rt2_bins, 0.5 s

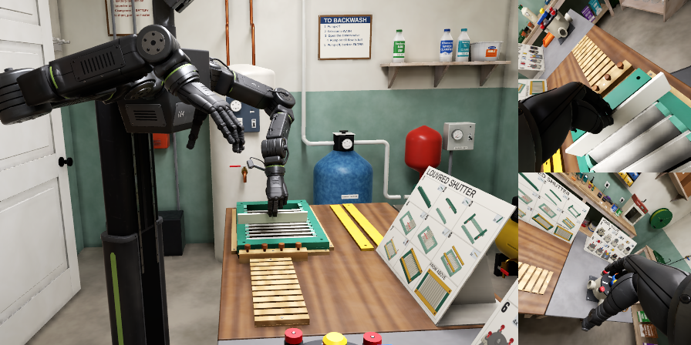R 400 -440 413, 0 0 -100, 100 0 0, 81, tips 13 -10 103, 18 89 104, 3 90 105, -11 90 102, -24 88 86. L 335 108 111, -9 22 -97, -37 90 24, 0, tips 13 -34 104, 19 -46 105, 6 -46 105, -9 -34 48, -18 -34 43. Base. Camera 747 -1185 539, -32 92 -21, 94 33 -2

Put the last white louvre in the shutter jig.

0 128 128 128 128 128 128 0 128 128 128 128 128 128 128 128 128 128 128 128 128 128 128 103 222 125 182 150 131 255 128 128 128 128 128 128 128 128 128 128 127 127 128 127 128 128 128 128
